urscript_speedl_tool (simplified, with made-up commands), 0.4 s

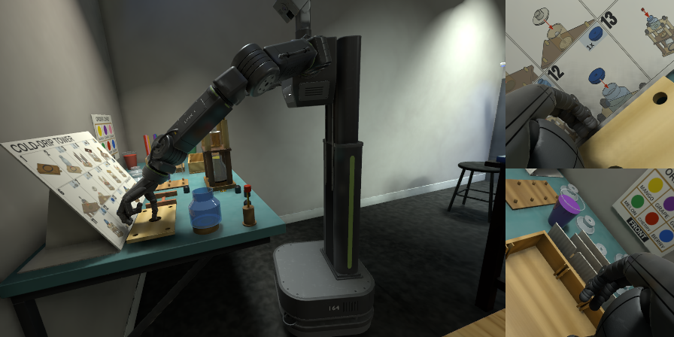R -235 80 1391, 0 100 0, -85 0 -52, 33, tips 13 17 104, 20 62 105, 6 62 105, -8 34 55, -18 33 50. L -319 253 568, -1 100 0, 96 1 29, 47, tips 13 -9 105, 20 -69 105, 5 -69 105, -9 -34 55, -18 -33 50. Base. Camera 1032, -2 24 97, 100 7 0

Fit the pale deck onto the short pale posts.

right: speedl(in_tool([0.000, 0.000, 0.000, 0.00, 0.00, 0.00]), a=5)
right: rq_move(151)
right: set_thumb([0.000, 0.000, 0.000])
right: set_index([0.000, 0.000, 0.000])
right: set_middle([0.000, 0.000, 0.000])
right: set_ring([0.000, 0.000, 0.000])
right: set_little([0.000, 0.000, 0.000])
left: speedl(in_tool([-0.001, -0.001, 0.010, 0.00, 0.00, 0.00]), a=5)
left: rq_move(103)
left: set_thumb([0.000, 0.000, 0.000])
left: set_index([0.000, 0.003, 0.000])
left: set_middle([0.000, 0.000, 0.000])
left: set_ring([0.000, 0.000, 0.000])
left: set_little([0.000, 0.000, 0.000])
set_base([0.000, 0.000, 0.000])
